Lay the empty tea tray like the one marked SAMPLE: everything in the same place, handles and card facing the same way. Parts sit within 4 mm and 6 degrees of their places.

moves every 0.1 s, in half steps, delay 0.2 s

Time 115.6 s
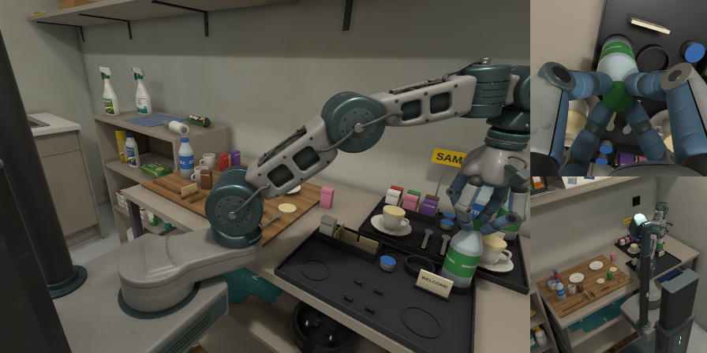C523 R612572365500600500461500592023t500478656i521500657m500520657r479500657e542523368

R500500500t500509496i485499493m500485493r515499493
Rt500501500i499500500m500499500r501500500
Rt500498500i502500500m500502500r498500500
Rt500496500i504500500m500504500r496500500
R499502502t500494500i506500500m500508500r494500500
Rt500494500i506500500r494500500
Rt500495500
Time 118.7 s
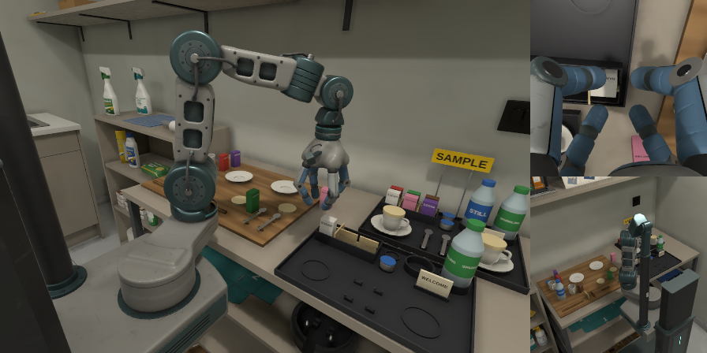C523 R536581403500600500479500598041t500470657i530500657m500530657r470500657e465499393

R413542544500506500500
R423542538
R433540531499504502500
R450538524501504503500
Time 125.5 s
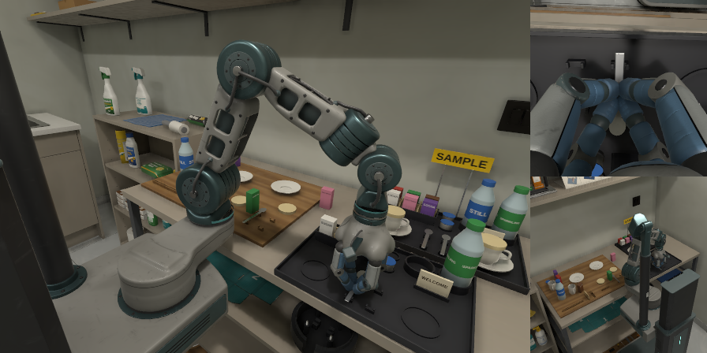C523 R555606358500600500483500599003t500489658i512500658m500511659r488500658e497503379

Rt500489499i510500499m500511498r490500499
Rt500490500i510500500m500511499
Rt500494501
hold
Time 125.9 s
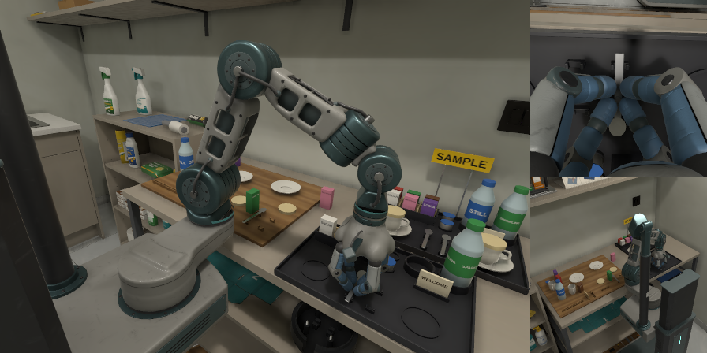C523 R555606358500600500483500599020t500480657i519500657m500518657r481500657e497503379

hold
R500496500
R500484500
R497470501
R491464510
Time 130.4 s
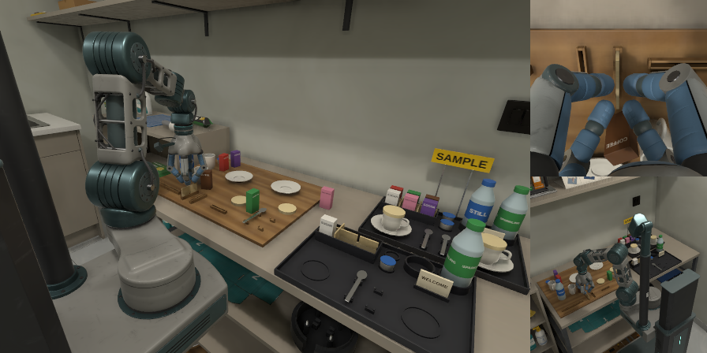C523 R439596462500600500486500599017t500482656i518500656m500518655r482500655e429500397

R500518500m500503502r497500502
hold
hold
hold
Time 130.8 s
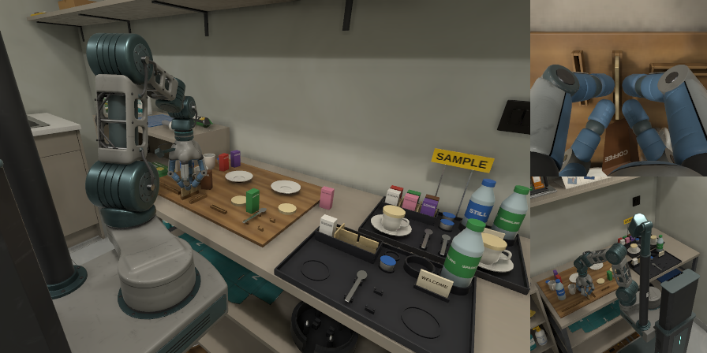C523 R439599462500600500486500599020t500480657i520500657m500520657r480500657e430500399

Rt500504500i495500500m500496500r504500500
hold
Rt500505500i494500500m500495500r505500500
Rt500505500i495500500m500495500r505500500
Rt500505500i495500500m500495500r505500500
Rt500499500i500500499m500498500r502500500
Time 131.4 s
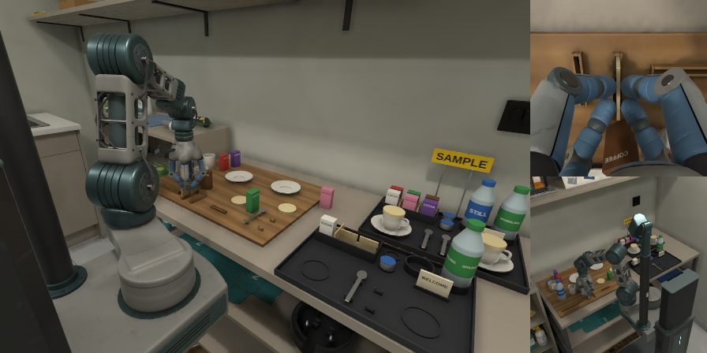C523 R439599462500600500486500599012t500485657i515500658m500516657r484500657e430500399

Rt500503498i494500496m500495497r505500497
Rt500507496i488500493m500490494r509500494
Rt500510495i485500492m500487492r513500492
Ri487500493m500488493r512500493
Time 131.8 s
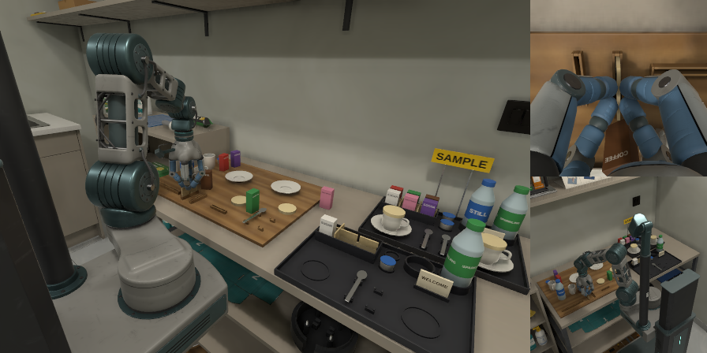C523 R439599462500600500486500599009t500486657i514500657m500514657r486500657e430500399

R502494501t500508496m500489494
R502482501
R505470497i488500494
R510460495
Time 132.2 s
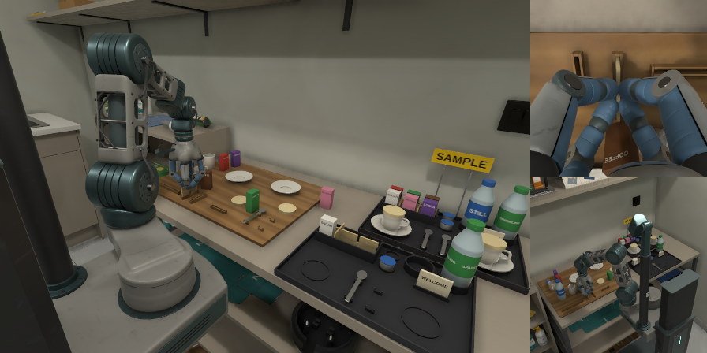C523 R439598462500600500486500599006t500487657i512500657m500513656r487500656e430500398

R525456487
R548454475
R568456463e504496468
R583458457
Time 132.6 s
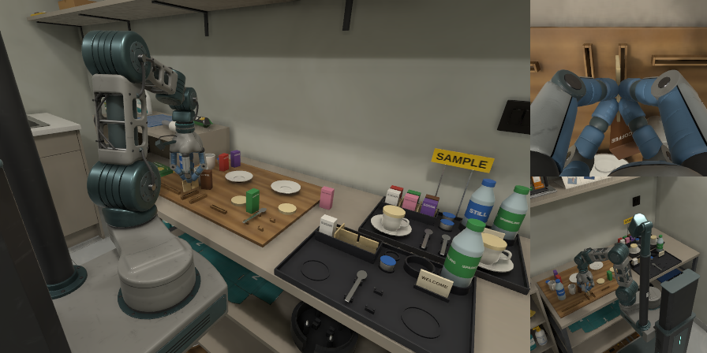C523 R443590460500600500486500599006t500487657i512500657m500513656r487500656e430499393

R590464453
R595470451
R598474449
R596476449
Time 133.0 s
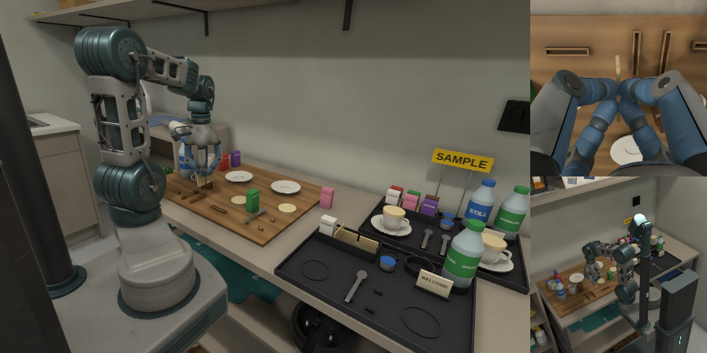C523 R461582451500600501486499599006t500487657i512500657m500513656r487500656e432498386

R598480449
R597484451
R598486449
R598486449
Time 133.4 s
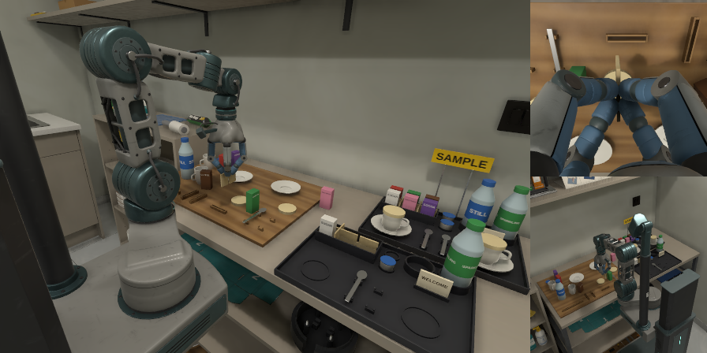C523 R482577440500600501486499599006t500487657i512500657m500513656r487500656e436499386

R598488449
R600492450
R600494450
R598494449
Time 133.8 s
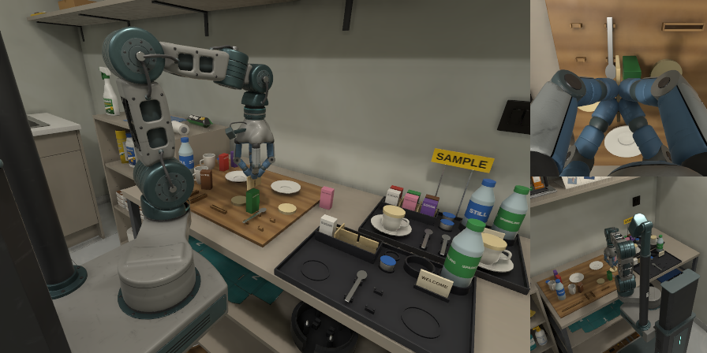C523 R502574429500600500486499599006t500487657i512500657m500513656r487500656e444499390

R598496449e564500522
R599500447
R598504449
R600506450
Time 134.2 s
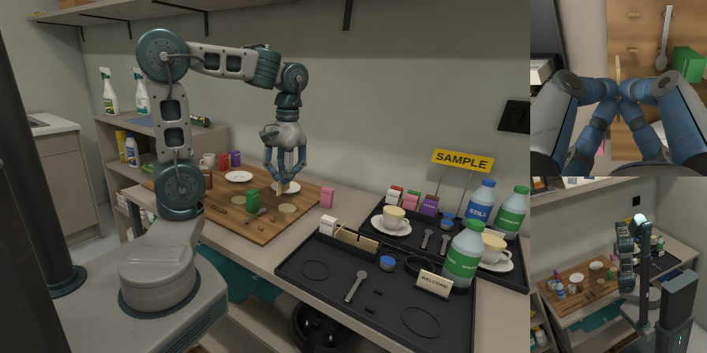C523 R524573418500600500486500599006t500487657i512500657m500513656r487500656e459499394

R598508449
R596512449i488499494r511499494
R595520451
R595528452
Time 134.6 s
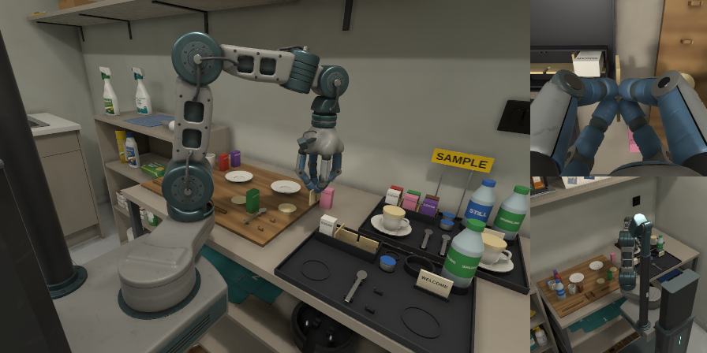C523 R545574407500600500486500599006t500487657i512500657m500513656r487500656e477500394

R583536457500498500500
R566542464
R543544476
R523540488t500508495i488499494r511499494
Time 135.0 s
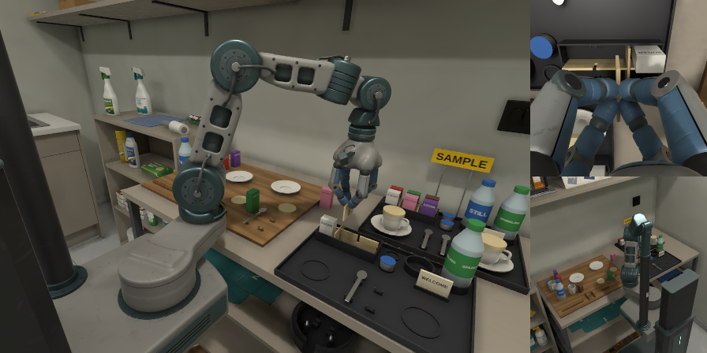C523 R563581398499600500485500599006t500487657i512500657m500513656r487500656e495503392

R509528497i488499494r511499494
Ri488499494r511499494
R500502500t500508496i488499494r511499494
Ri488499494r511499494
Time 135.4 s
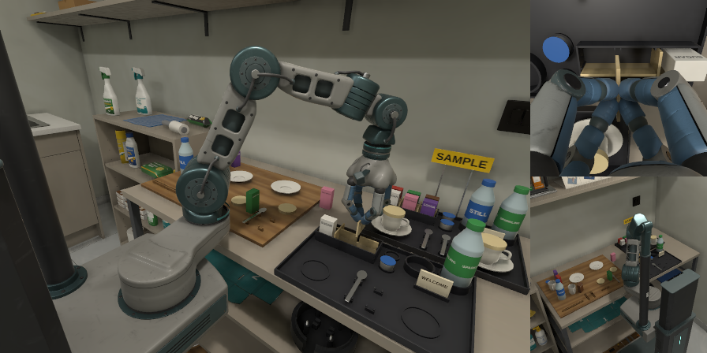C523 R568588395499600500485500599006t500487656i512500657m500513656r487500656e499505391

Ri488499494r511499494
R500502500i488499494r511499494
R500508500503500505500i488498494r511499494
R500510500i488498494r511498494
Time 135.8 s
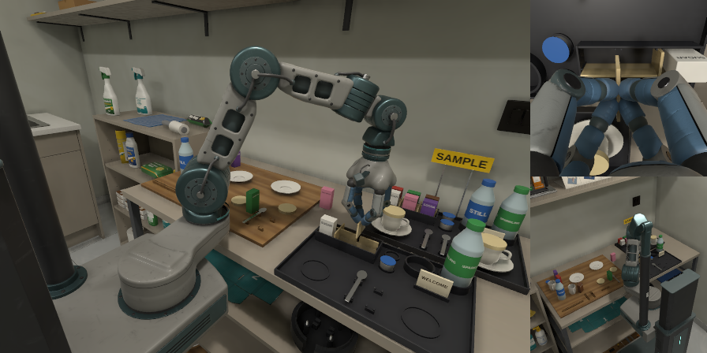C523 R568588395500600500485500599006t500487656i512500657m500513656r487500656e499505391

R501508498i488498494r511498494
R498508499i488498494r511498494
R499514502i488498494r511498494
R500518500i488498494r511498494
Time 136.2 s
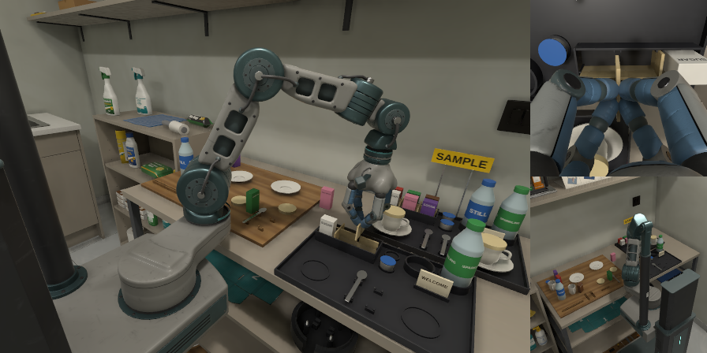C523 R568590395497600501485498599006t500487656i512500657m500513656r487500656e500505391

R500522500i488498494r511498494
R500522500i488498494r511498494
R500522500i488498494r511498494
R500516500i488498494r511498494
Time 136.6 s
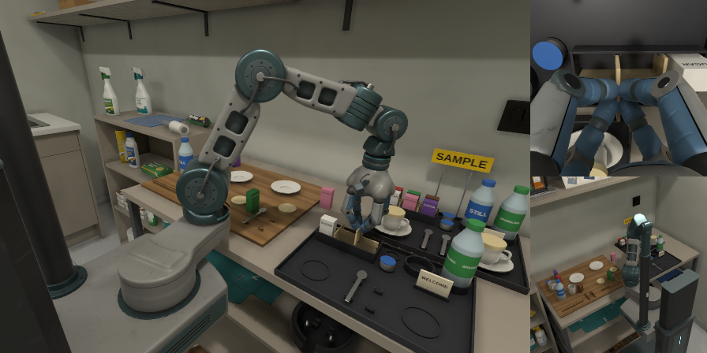C523 R568595395497600501485498599006t500487656i512500657m500513656r487500656e502506391

Ri488498494r511498494
Ri488498494r511498494
R500500500i488498494r511498494
Ri488498494r511498494
R500506500i488498494r511498494
R500516500i488498493r511498494
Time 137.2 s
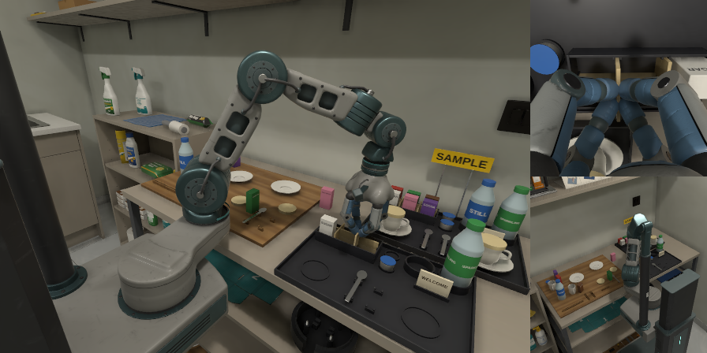C523 R568597395497600501485498599006t500487656i512500657m500513656r487500656e502506391

R500518500i488498493r511498494
Ri488498494r511498494
Ri488498494r511498494
Ri488498494r511498494
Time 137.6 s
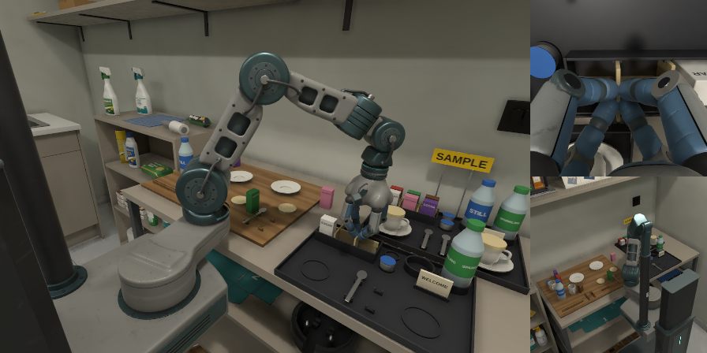C523 R568600395497600501485498599006t500487656i512500657m500513656r487500656e503507391

Ri488498494r511498494
Rt500504498i494499497m500494497r506499497
Rt500501500i500500499m500499500r499500500
Rt500498500i502500500m500502500r498500500
Rt500496500i504500500m500504500r496500500
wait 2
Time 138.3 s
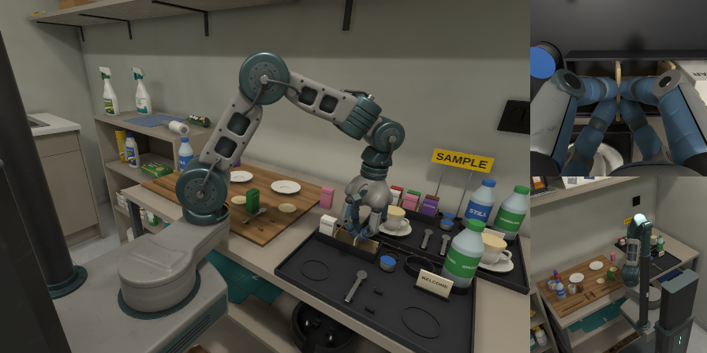C523 R568600395497600501485498599010t500485657i515500657m500514657r485500657e503507391

Rt500499500i502500500m500502500
Rt500499500i502500500r499500500
R500492500t500498501m500502501r498500501
R500480500
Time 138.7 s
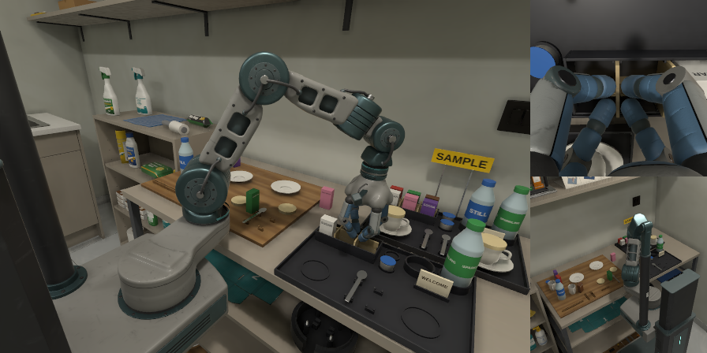C523 R568600395497600501485498599016t500482657i518500657m500518657r482500657e503507391

R499466504500504500500
R498458512499508502500i501500500m500501500
R495456530499516502500
R492458552498522499500
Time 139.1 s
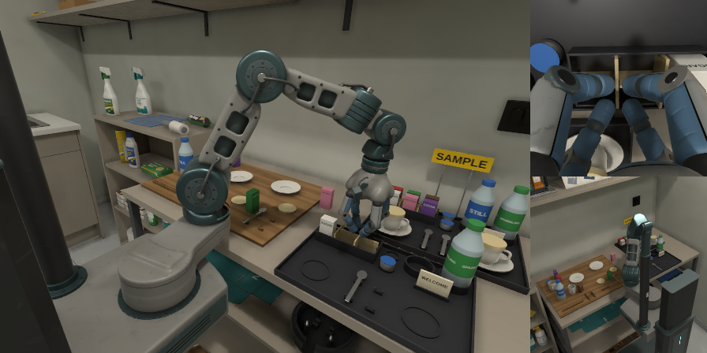C523 R568593396497600501488498599019t500481658i519500657m500519658r481500657e501506391

R489462574497528497500
R487468588496530499500
R486476596498532499500
R485482600499534497500e492514544
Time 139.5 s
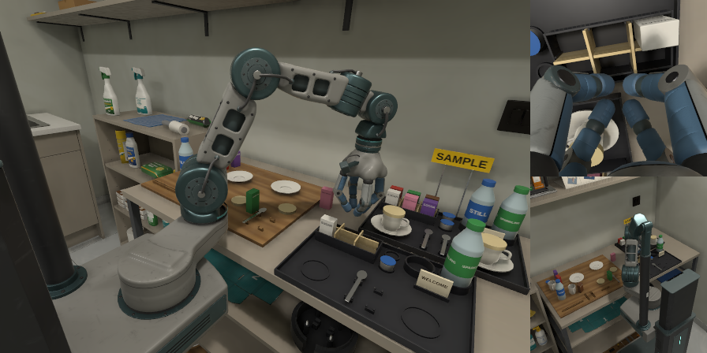C523 R566585410498600500507501600019t500481658i519500657m500519657r481500657e497505396

R484488602501534498500
R484492602501534498500
R488500597500532500500
R487506594502532501500
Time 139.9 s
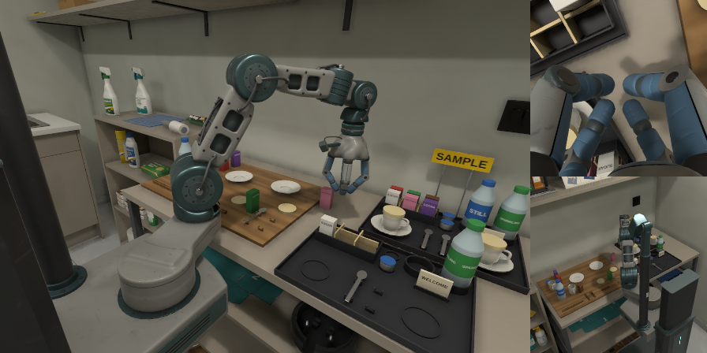C523 R562582432499600499532501595019t500481658i519500657m500519657r481500657e496508405

R487512586503530499500
R491518568503526499500
R493524548503520499500
R496528526503514499500
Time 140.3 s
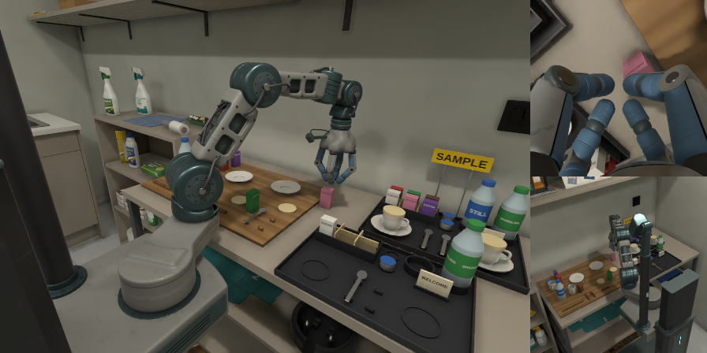C523 R560584450500600499552501586019t500481658i519500657m500519657r481500657e498513413

R498522512501510498500
R501510504500504500500
hold
hold
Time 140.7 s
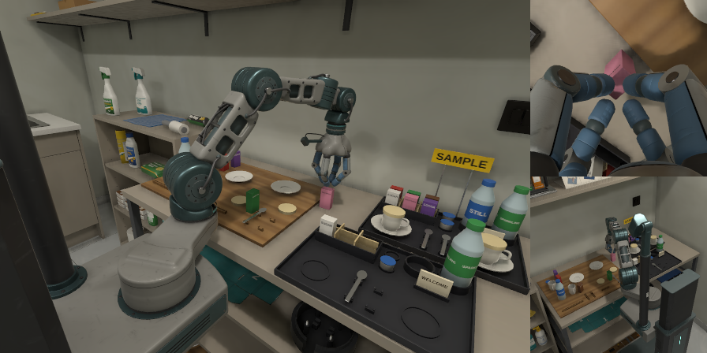C523 R559589454500600500558500581019t500481658i519500657m500519657r481500657e499515416

hold
Rt500496501i506500503m500504501r494500502
Rt500478506i521500506m500521506r470500507
Rt500455506i562500504m500548506r429500501
Rt500441500i583500490m500563500r411500484
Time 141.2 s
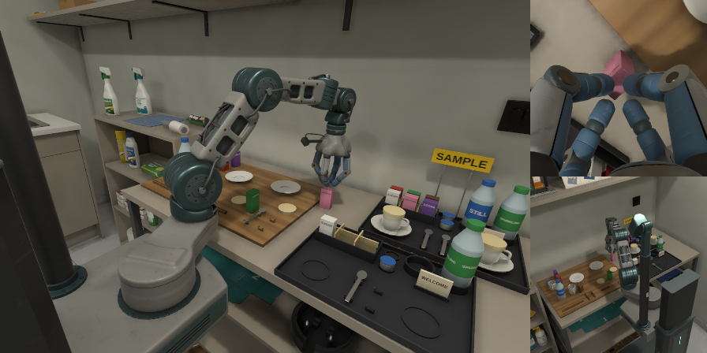C523 R559589454500600500558500581024t500478658i522500659m500522658r478500659e499515415

Rt500452495i575500480m500554495r433500481
Rt500470493i549500476m500532493
Ri523500484r486500490
Ri512500490m500505498r491500493
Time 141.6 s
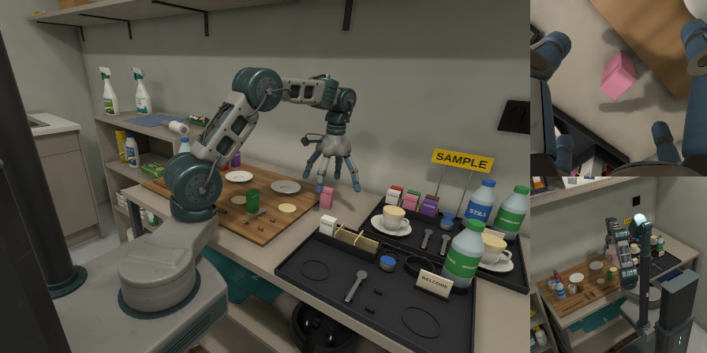C523 R559589454500600500558500581151t500415660i606500652m500585661r391500650e499515415

hold
Rt500512500m500489499r493500494
Rm500488500
Rt500511500m500489500
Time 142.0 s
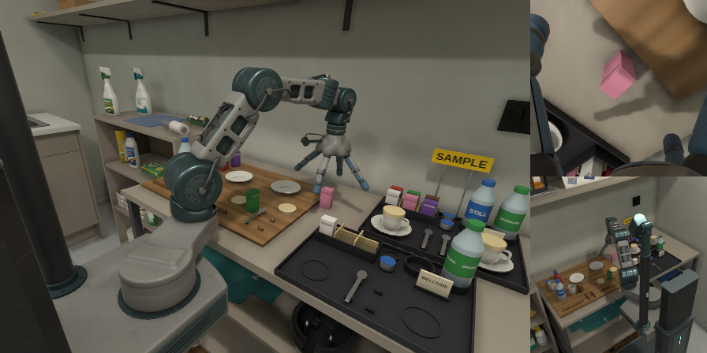C523 R559589454500600500558500581160t500408657i623500639m500593658r380500642e499515415

Rt500511500m500489500
Rt500512500m500489500
Rt500511500m500490500
Rt500511500m500490500
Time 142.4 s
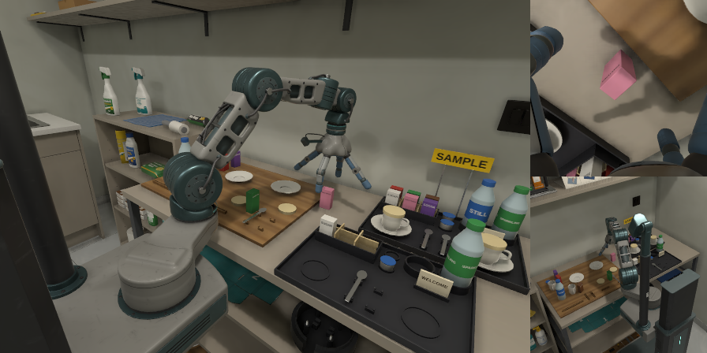C523 R559589454500600500558500581133t500425658i624500638m500577658r376500638e499515415

Rt500511500m500490500
Rt500511500m500490500
Rt500512500m500490500
Rt500512500m500489500
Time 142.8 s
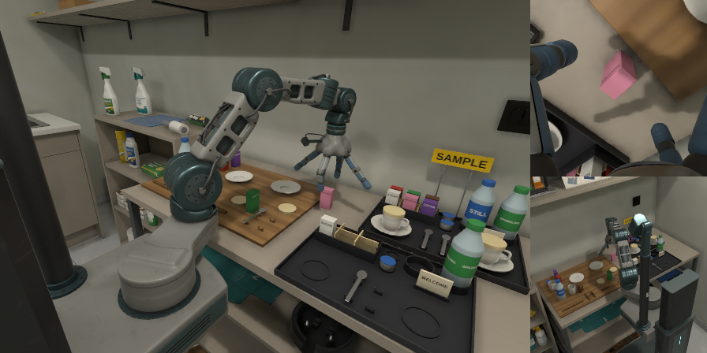C523 R559589454500600500558500581107t500439658i624500638m500565658r376500638e499515415

Rt500512500m500489500
Rt500512500m500488500
Rt500513500m500488500
Rt500511499m500487499
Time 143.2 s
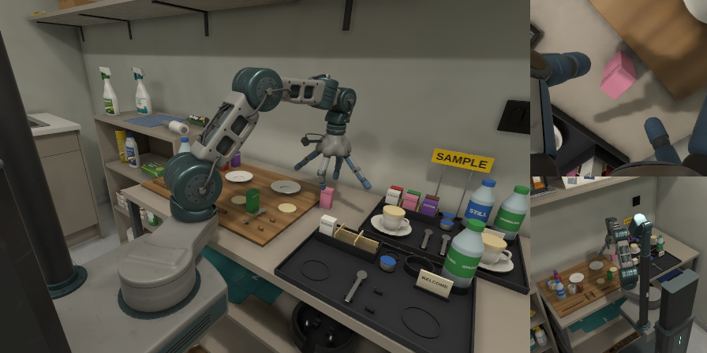C523 R559589454500600500558500581079t500454658i624500638m500553658r376500638e499515415

Rt500506499m500487499
Rm500496499
Rt500506499i497500503m500493498r502500501
Rt500500501i500500499m500499500r500500499
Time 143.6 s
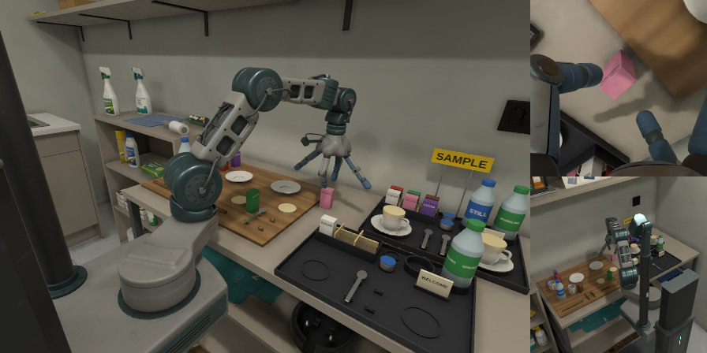C523 R559589454500600500558500581052t500466657i624500638m500538657r376500638e499515415

Rt500502500i499500501m500494499r502500501
Rt500498501i501500499m500498501r499500499
Rt500502499m500498499
Rt500505498i498500502m500493498r500500501
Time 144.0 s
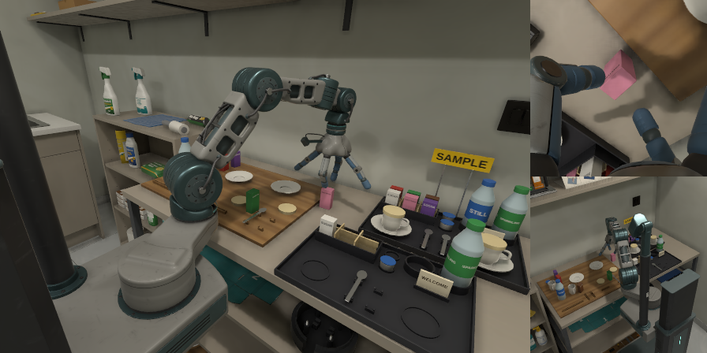C523 R559589454500600500558500581046t500469657i623500639m500534657r378500639e499515415

Rt500499500i501500499m500499501r499500500
hold
hold
hold
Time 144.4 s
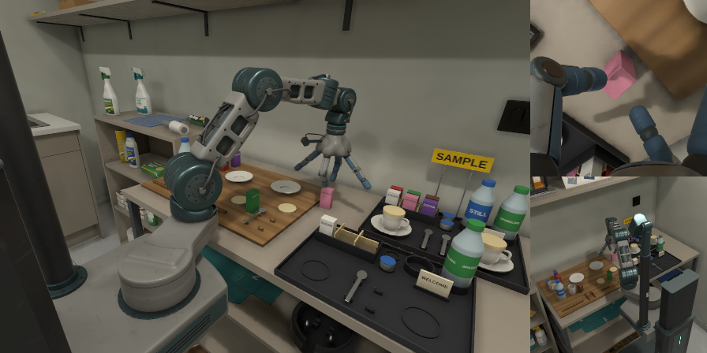C523 R559589454500600500558500581043t500469657i623500639m500531657r376500638e499515415

R498512499t500504500m500495500
R498524499
R498532499500498500500t500504500m500494500
R500534500t500504500m500495500
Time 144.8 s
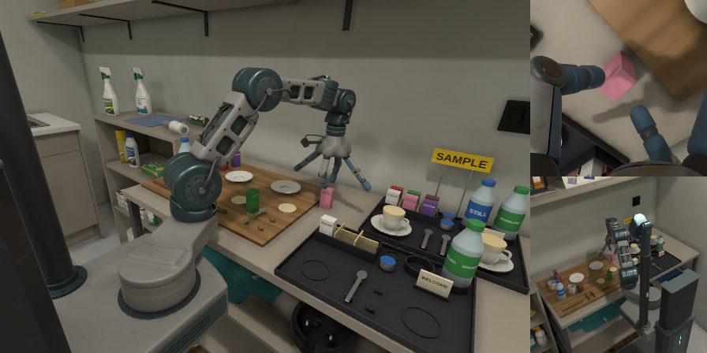C523 R559591454500600500558500581039t500471657i624500638m500529658r376500638e499515416

R501530498t500504500m500495500
R501522498t500504500m500495500
R500512500t500504500m500495500
Rt500504500m500495500
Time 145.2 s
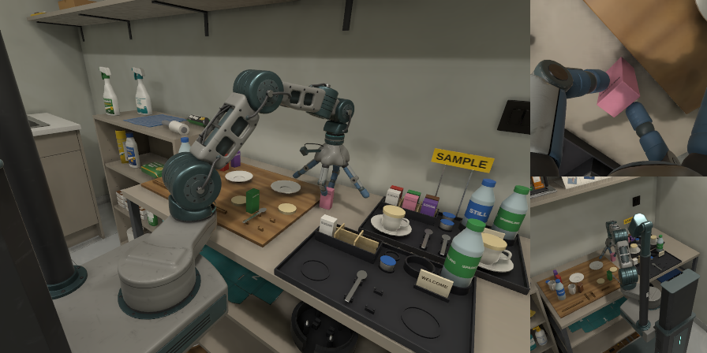C523 R559597454500600500557500582028t500476657i624500638m500523658r376500638e500516416

Rt500504500m500495500
Rt500499500m500499499
Rt500502499i499500501m500494497r501500501
Rt500504498i496500504m500493496r504500504
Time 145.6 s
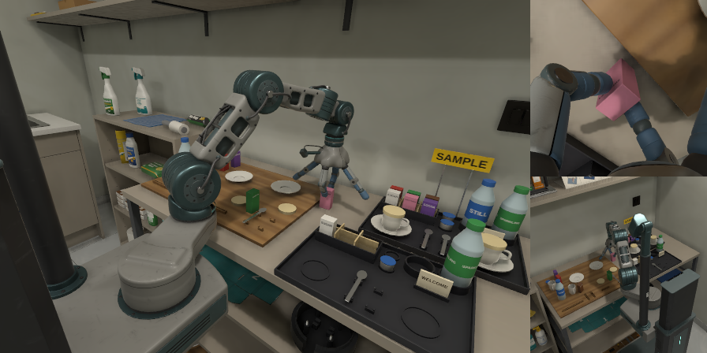C523 R559598454500600500557500582023t500478658i624500638m500520658r376500638e500516416

Ri494500505m500494497r506500506
R500498500i494500505m500495498r507500506
R500494500i495500504
R501484498i493500505r504500503
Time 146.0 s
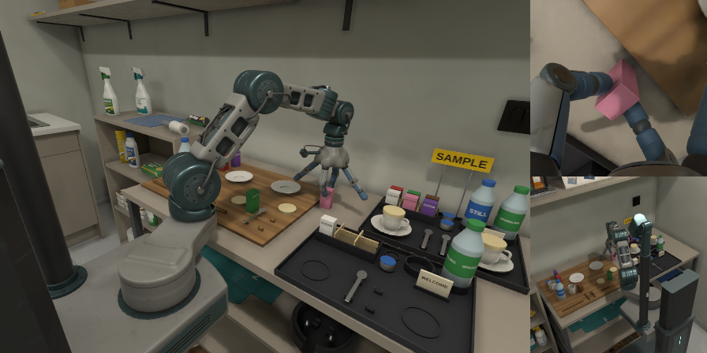C523 R559598454500600500557500582021t500478657i618500643m500519657r381500643e500516416

R500474494
R500464479i494500504r503500502
R501458463500502500500i494500504r504500503
R500454439
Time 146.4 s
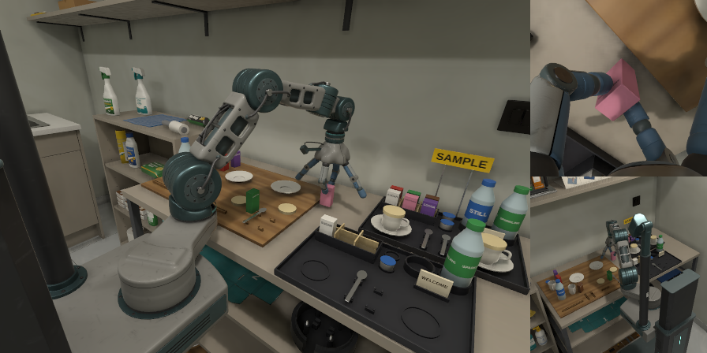C523 R559593452500600500557500582021t500479657i612500648m500519657r386500646e499514415

R501452423r504500502
R501452412i498500501r501500501
R500454406r502500501
R500460401500502500500
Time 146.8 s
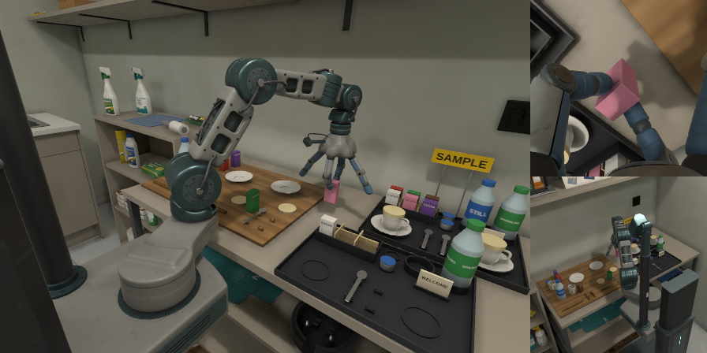C523 R559583437500600500558500582021t500479657i607500651m500519657r390500649e494508406

R500464399r501500500e477484466
R503470398r502500501
R500478399497502501500
R501494404
